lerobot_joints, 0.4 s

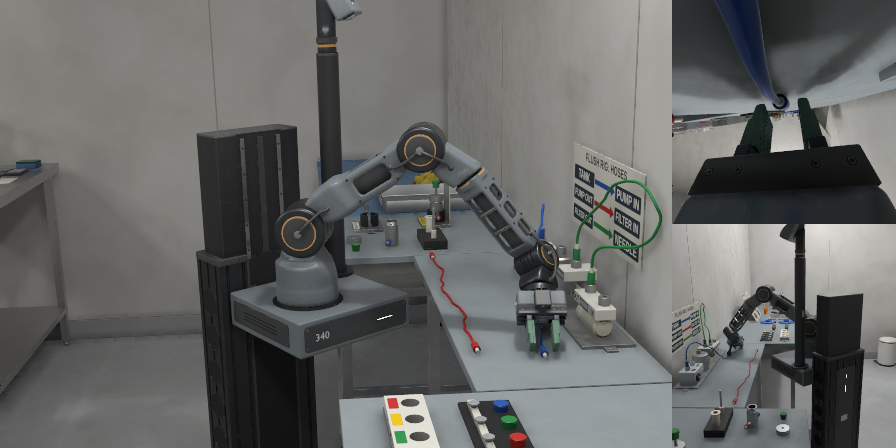R joints -42 49 93 -64 55 -48, 532 237 28, 55 -50 -67, 68 73 1, 34. Torso joints 506. Base. Camera 1571 -1023 665, -78 58 -23, 60 80 -4
{"j1.pos": -42.0, "j2.pos": 49.3, "j3.pos": 92.6, "j4.pos": -64.2, "j5.pos": 55.3, "j6.pos": -47.9, "grip.pos": 37, "t1.pos": 505.6, "forward.pos": 0.0, "left.pos": 0.0, "turn_left.pos": 0.0}

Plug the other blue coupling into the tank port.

{"j1.pos": -42.0, "j2.pos": 50.3, "j3.pos": 92.3, "j4.pos": -64.7, "j5.pos": 55.1, "j6.pos": -47.1, "grip.pos": 0, "t1.pos": 505.5, "forward.pos": -0.1, "left.pos": 0.0, "turn_left.pos": 0.0}
